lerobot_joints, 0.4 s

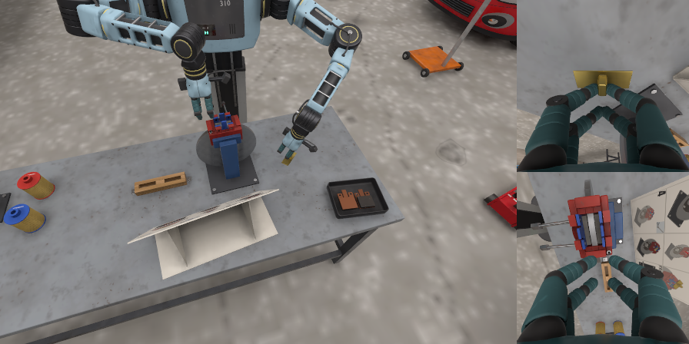R joints 109 27 -101 99 -75 84 -113, 452 -51 338, 2 1 -100, 100 7 3, 15, tips 18 -16 131, 19 16 131, -19 15 131, -19 -15 131. L joints 70 52 -96 89 -86 69 -5, 451 230 99, -16 -22 -96, 78 -62 1, 5, tips 19 10 130, 19 -11 131, -19 -5 130, -19 4 130. Torso joints 766. Base. Camera 1059 50 883, -55 6 -83, 10 99 1
{"right_j1.pos": 109.2, "right_j2.pos": 26.6, "right_j3.pos": -100.6, "right_j4.pos": 99.2, "right_j5.pos": -74.5, "right_j6.pos": 84.3, "right_j7.pos": -113.5, "right_grip.pos": 14, "right_thumb_x.pos": 18.4, "right_thumb_y.pos": -15.5, "right_thumb_z.pos": 131.1, "right_index_x.pos": 18.6, "right_index_y.pos": 15.8, "right_index_z.pos": 130.8, "right_middle_x.pos": -18.6, "right_middle_y.pos": 15.2, "right_middle_z.pos": 130.9, "right_ring_x.pos": -18.6, "right_ring_y.pos": -15.3, "right_ring_z.pos": 130.9, "left_j1.pos": 70.4, "left_j2.pos": 51.9, "left_j3.pos": -95.6, "left_j4.pos": 88.7, "left_j5.pos": -85.8, "left_j6.pos": 68.9, "left_j7.pos": -4.7, "left_grip.pos": 4, "left_thumb_x.pos": 18.9, "left_thumb_y.pos": 9.6, "left_thumb_z.pos": 129.7, "left_index_x.pos": 18.6, "left_index_y.pos": -11.2, "left_index_z.pos": 130.5, "left_middle_x.pos": -18.6, "left_middle_y.pos": -4.6, "left_middle_z.pos": 129.7, "left_ring_x.pos": -18.6, "left_ring_y.pos": 4.4, "left_ring_z.pos": 129.7, "t1.pos": 766.2, "forward.pos": 0.0, "left.pos": 0.0, "turn_left.pos": 0.0}

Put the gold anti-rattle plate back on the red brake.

{"right_j1.pos": 114.2, "right_j2.pos": 45.8, "right_j3.pos": -103.4, "right_j4.pos": 106.0, "right_j5.pos": -73.9, "right_j6.pos": 88.6, "right_j7.pos": -105.9, "right_grip.pos": 14, "right_thumb_x.pos": 18.4, "right_thumb_y.pos": -15.7, "right_thumb_z.pos": 131.2, "right_index_x.pos": 18.6, "right_index_y.pos": 15.6, "right_index_z.pos": 130.8, "right_middle_x.pos": -18.6, "right_middle_y.pos": 14.5, "right_middle_z.pos": 130.9, "right_ring_x.pos": -18.6, "right_ring_y.pos": -14.9, "right_ring_z.pos": 130.8, "left_j1.pos": 82.0, "left_j2.pos": 51.0, "left_j3.pos": -92.4, "left_j4.pos": 103.4, "left_j5.pos": -87.0, "left_j6.pos": 82.3, "left_j7.pos": 0.7, "left_grip.pos": 0, "left_thumb_x.pos": 18.8, "left_thumb_y.pos": -20.8, "left_thumb_z.pos": 109.0, "left_index_x.pos": 18.6, "left_index_y.pos": 32.7, "left_index_z.pos": 94.1, "left_middle_x.pos": -18.6, "left_middle_y.pos": 33.9, "left_middle_z.pos": 93.6, "left_ring_x.pos": -18.6, "left_ring_y.pos": -34.0, "left_ring_z.pos": 93.5, "t1.pos": 766.7, "forward.pos": 0.0, "left.pos": -0.2, "turn_left.pos": 0.0}
